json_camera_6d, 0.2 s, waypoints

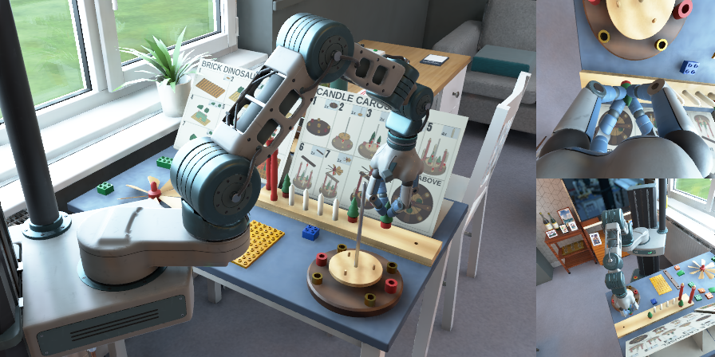R 271 65 1171, -3 85 52, -33 -50 80, 9, tips 0 -12 156, 16 0 156, 0 17 157, -13 0 155. Base. Camera 757, 0 -87 -50
{"arm": {"position": [0.271, 0.065, 1.171], "rotation": [-0.942, 0.150, -0.300, -0.334, -0.500, 0.799], "gripper": 0.009, "thumb": [0.000, -0.012, 0.156], "index": [0.016, 0.000, 0.156], "middle": [0.000, 0.017, 0.157], "ring": [-0.013, 0.000, 0.155]}, "base": [0.000, 0.000, 0.000]}

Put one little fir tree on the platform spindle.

{"arm": {"position": [0.266, 0.077, 1.118], "rotation": [-0.877, 0.204, -0.435, -0.475, -0.505, 0.721], "gripper": 0.000, "thumb": [0.000, -0.003, 0.152], "index": [0.001, 0.001, 0.148], "middle": [0.000, -0.001, 0.147], "ring": [-0.001, 0.001, 0.149]}, "base": [0.000, 0.000, 0.000]}
